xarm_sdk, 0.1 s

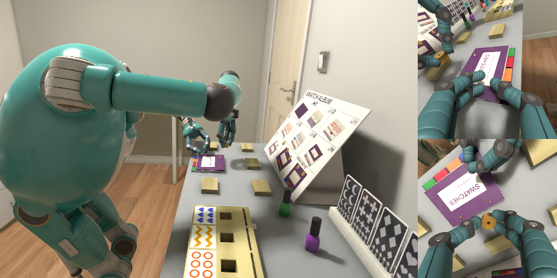R 484 56 82, -1 -2 -100, 61 79 -2, 16, tips 0 -17 145, 12 15 146, -12 17 147. L 398 100 37, 26 -86 -44, -93 -10 -35, 7, tips 0 13 145, 12 -11 146, -12 -11 146. Base. Camera 294 -836 388, 13 94 -31, 99 -13 3
right.set_servo_cartesian([483.8, 55.5, 82.2, -178.9, 0.0, 142.1])
right.set_gripper_position(110)
right.move_thumb(0.0, -17.3, 145.5)
right.move_index(11.5, 15.1, 146.2)
right.move_middle(-11.5, 17.1, 146.9)
left.set_servo_cartesian([398.0, 100.2, 36.9, -141.3, -55.4, -117.2])
left.set_gripper_position(48)
left.move_thumb(0.0, 12.7, 145.3)
left.move_index(11.5, -11.4, 146.3)
left.move_middle(-11.5, -11.4, 146.2)
base.move(0.0, 0.0, 0.0)

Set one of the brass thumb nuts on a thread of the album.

right.set_servo_cartesian([484.0, 57.5, 73.6, -179.1, 0.1, 147.8])
right.set_gripper_position(10)
right.move_thumb(0.0, -11.7, 143.4)
right.move_index(11.5, 11.7, 145.2)
right.move_middle(-11.5, 11.9, 145.5)
left.set_servo_cartesian([398.0, 100.3, 36.9, -141.3, -55.4, -117.2])
left.set_gripper_position(52)
left.move_thumb(0.0, 13.0, 145.4)
left.move_index(11.5, -11.7, 146.4)
left.move_middle(-11.5, -11.8, 146.4)
base.move(0.1, 0.2, 0.0)
